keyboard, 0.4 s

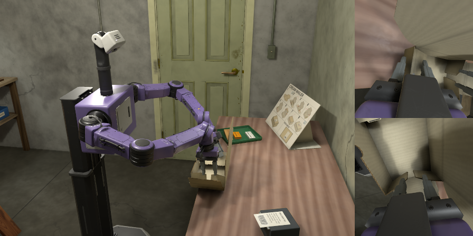R 125 835 1364, 10 100 -1, 96 -10 -28, 44. L 203 848 1555, 41 81 -42, -23 -35 -91, 42. Base. Camera 1736, -1 38 93, 100 3 0

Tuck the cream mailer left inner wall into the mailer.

R> z5 L> f22 i18 l5 x4
